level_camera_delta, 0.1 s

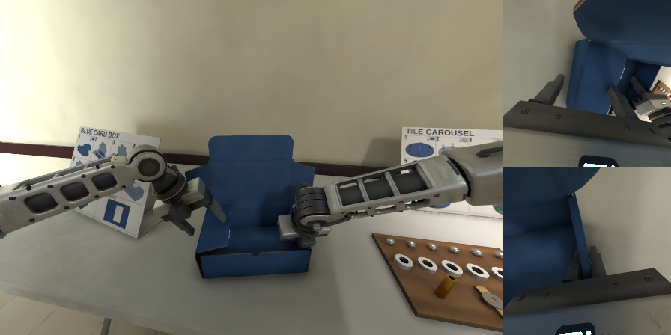R 125 389 380, 5 87 49, 99 -9 6, 14. L -116 323 360, 40 90 20, 91 -42 6, 82. Base. Camera 412, 0 42 91, 100 0 0

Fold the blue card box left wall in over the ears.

R500505501502500498497 L512504501501499501475 B500500500
